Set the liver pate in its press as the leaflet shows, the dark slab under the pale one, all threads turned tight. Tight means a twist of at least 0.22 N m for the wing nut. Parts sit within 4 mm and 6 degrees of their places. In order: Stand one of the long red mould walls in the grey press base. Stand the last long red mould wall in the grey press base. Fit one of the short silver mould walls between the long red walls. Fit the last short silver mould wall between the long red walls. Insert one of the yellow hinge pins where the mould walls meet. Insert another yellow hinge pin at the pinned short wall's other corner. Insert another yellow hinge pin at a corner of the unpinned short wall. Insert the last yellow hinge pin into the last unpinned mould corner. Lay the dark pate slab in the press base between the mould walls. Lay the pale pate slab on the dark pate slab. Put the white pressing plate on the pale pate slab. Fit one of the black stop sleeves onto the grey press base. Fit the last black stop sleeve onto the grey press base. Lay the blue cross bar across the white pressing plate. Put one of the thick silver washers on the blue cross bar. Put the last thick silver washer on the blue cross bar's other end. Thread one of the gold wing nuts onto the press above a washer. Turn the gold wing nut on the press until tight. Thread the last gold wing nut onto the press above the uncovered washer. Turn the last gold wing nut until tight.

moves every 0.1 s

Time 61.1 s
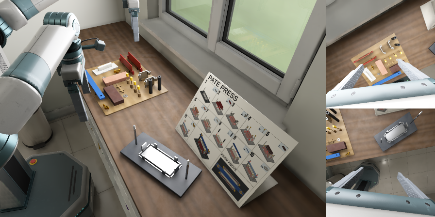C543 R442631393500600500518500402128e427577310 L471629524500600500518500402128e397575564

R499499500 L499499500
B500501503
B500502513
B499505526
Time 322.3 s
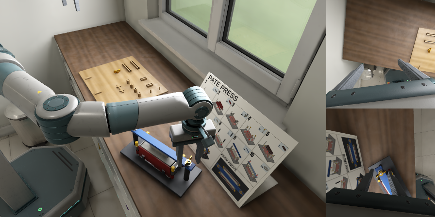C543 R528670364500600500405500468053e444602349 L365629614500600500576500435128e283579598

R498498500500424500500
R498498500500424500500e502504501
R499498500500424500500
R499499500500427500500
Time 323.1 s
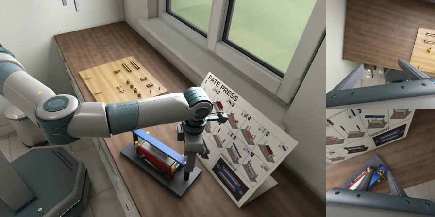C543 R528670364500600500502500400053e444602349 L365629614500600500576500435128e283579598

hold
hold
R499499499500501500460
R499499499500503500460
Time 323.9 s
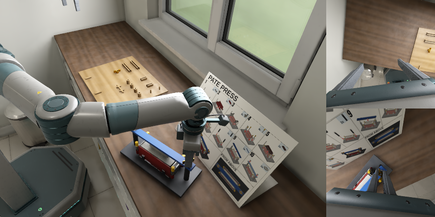C543 R528670364500600500481500402016e444602349 L365629614500600500576500435128e283579598

R499499500500566500500
R499499500500572500500
R499499500500575500500
R499499500500576500500
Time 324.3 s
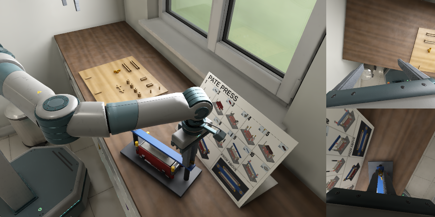C543 R528670364500600500426500433016e444602349 L365629614500600500576500435128e283579598

R499499500500576500500
R499498500500576500500
R499498500500576500500e502504501
R499498500500577500500
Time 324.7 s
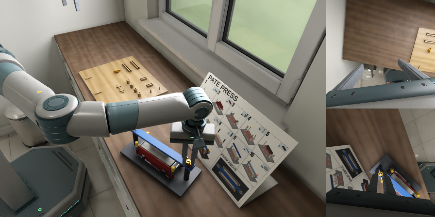C543 R528670364500600500401500517016e444601349 L365629614500600500576500435128e283579598

R499498500500577500500
R499498500500577500500
R499498500500576499500
R499498500500576499500
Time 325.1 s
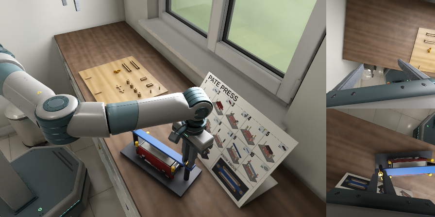C543 R528670364500600500445500583016e444602349 L365629614500600500576500435128e283579598

R499498500500576499500
R500498500500576500500
R500498500500577500500
R500498500500577500500
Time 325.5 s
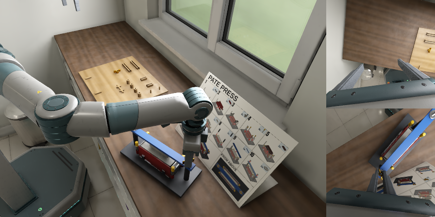C543 R528670364500600500522500598016e444601349 L365629614500600500576500435128e283579598

R500498500499577500500
R500498500499576500500e501504501
R500498500499576500500
R499498500499576499500
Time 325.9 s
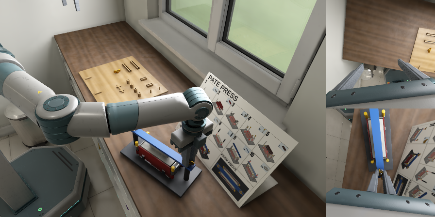C543 R528670364500600500586500551016e444602349 L365629614500600500576500435128e283578598

R499498499499576499500
R499498499500576499500
R499498499500577500500
R499498500500577500500
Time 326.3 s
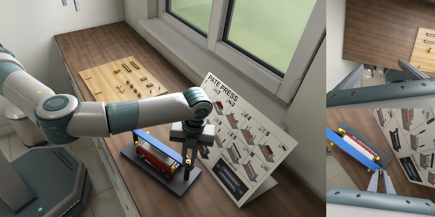C543 R528670364500600500596500473016e444602349 L365629614500600500576500435128e283578598

R499498500500577500500
R499498500500573500500
R499498500500554500500
hold
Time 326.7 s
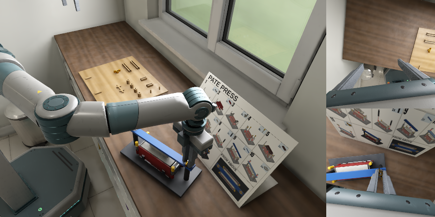C543 R528670364500600500556500417016e444601349 L365629614500600500576500435128e283578598

hold
hold
hold
hold
